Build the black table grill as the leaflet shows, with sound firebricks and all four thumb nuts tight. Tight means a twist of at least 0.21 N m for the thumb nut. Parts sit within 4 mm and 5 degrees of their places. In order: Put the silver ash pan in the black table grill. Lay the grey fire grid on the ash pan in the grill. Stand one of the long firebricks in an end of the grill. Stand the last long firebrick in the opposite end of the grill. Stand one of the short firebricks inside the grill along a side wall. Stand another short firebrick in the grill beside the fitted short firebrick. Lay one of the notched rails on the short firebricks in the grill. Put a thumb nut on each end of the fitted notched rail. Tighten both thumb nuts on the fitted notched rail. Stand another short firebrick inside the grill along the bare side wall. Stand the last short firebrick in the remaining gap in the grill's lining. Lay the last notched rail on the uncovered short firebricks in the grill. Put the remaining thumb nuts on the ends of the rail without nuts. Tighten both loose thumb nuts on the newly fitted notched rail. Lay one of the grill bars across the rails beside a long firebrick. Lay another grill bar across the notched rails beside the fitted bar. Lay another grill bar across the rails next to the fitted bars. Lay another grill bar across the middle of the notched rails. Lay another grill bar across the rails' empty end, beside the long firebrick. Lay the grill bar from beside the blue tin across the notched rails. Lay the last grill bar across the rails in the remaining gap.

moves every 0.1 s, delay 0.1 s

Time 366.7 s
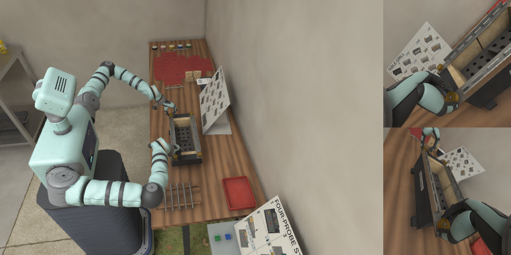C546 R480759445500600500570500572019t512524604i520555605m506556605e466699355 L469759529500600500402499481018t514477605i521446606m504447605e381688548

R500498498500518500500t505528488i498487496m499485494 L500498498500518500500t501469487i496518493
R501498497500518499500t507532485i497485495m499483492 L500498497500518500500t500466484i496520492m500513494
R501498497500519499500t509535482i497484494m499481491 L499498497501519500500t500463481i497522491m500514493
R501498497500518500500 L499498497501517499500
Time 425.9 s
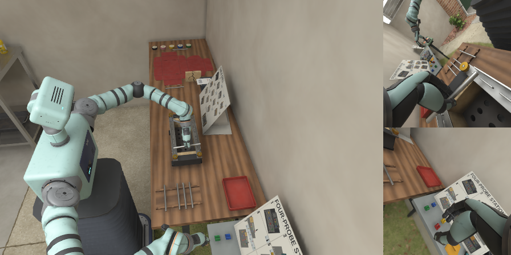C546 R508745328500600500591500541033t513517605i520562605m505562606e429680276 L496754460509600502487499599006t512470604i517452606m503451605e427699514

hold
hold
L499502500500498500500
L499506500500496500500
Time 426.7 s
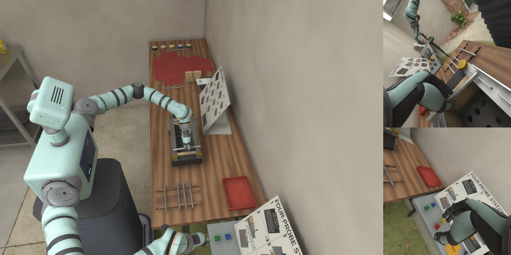C546 R508745328500600500591500541033t513517605i520562605m505562606e429680276 L496758460508600502483499599006t512470604i518453606m503451605e427701514

L495502500499500502500
L498504500499500504500
L500505500499500505500
L501504500499500505500
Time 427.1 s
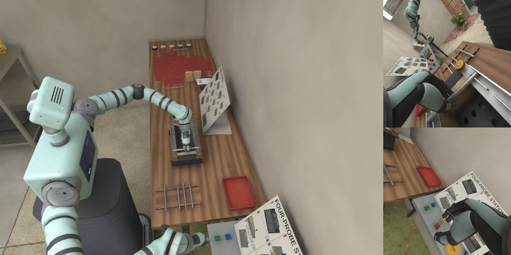C546 R508745328500600500591500541033t513517605i520562605m505562606e429680276 L495760459504600501483500599006t512470604i518453606m503451605e427702514

L500502500500500503500
L499500500
hold
hold
Lt501496499i500502499m500501499
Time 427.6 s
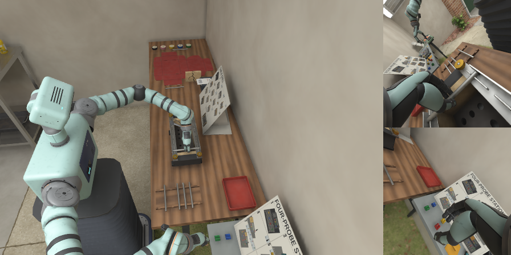C546 R508745328500600500591500541033t513517605i520562605m505562606e430680276 L495761459500600501483499599006t512470604i518453605m503451605e429703512

Lt499500500i500501500m500500501
Lt500501500i500499500m500499500
Lt500502500i500498500m500498500
Lt500502500i500497500m500497500
Lt500502500i500496500m500496500
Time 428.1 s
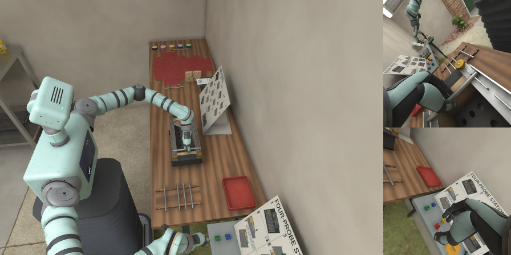C546 R508745328500600500591500541033t513517605i520562605m505562606e430680276 L495761459500600501483499599008t512473605i518453605m503451605e429703512

Lt501504499i500491500m500496500
Lt501503499i500490500m500496500
Lt501502500i500490501m500496501
Li500493501
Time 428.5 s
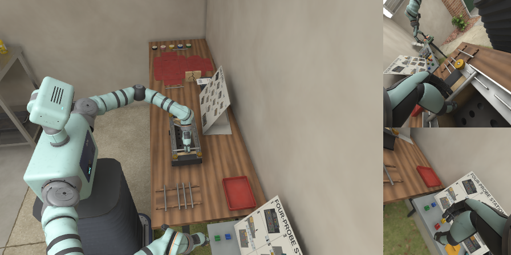C546 R508745328500600500591500541033t513517605i520562605m505562606e429680276 L495761459500600501483499599016t512476604i518447604m503447605e429703512

L499494500i500495501m500497501
L499484500
L499482501i500502500m500500499
L499489501i500504500m500501500
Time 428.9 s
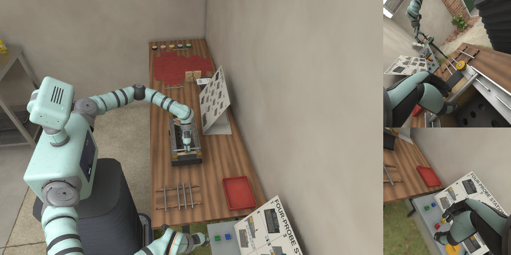C546 R508745328500600500591500541033t513517605i520562605m505562606e429680276 L495758459500600501483499599022t512477604i518440605m503443606e429702513

hold
Li500503500m500501500
hold
hold
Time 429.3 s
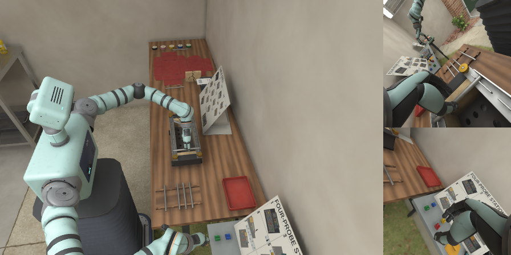C546 R508745328500600500591500541033t513517605i520562605m505562606e429680276 L495756459500600501483499599020t513477604i518445605m503445605e429700513

R499498500 L499498500
Re500504500 Le502501500
Re500506500 Le502503501
R498498501e500507500 Le502505502
R499496501e499507500 Le502505503
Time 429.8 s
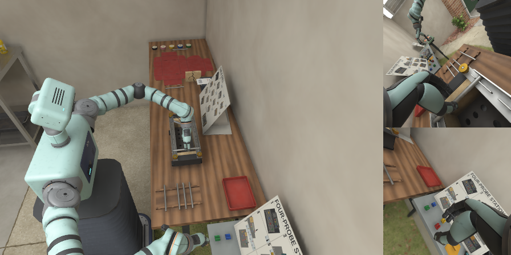C546 R508745327500600500591500541033t513517605i520562605m505562606e429681276 L495756459500600501483499599019t513477604i518445605m503445605e429701513

Re499509500 Le502507503
Re499510499 L498497500e502508503
R499496500e499510499 Le502508503
Re499512500 Le503509503
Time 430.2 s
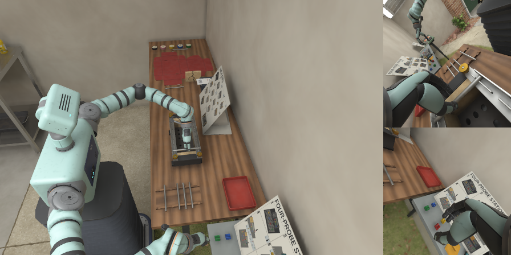C546 R508745328500600500591500541033t513517605i520562605m505562606e428685275 L495756459501600501483499599019t513477604i518445605m503445605e429703515

Re499513500 L499497501e503510504
Re499515500 Le503511504
Re499515500 Le503512504
Re500516500 Le504512503
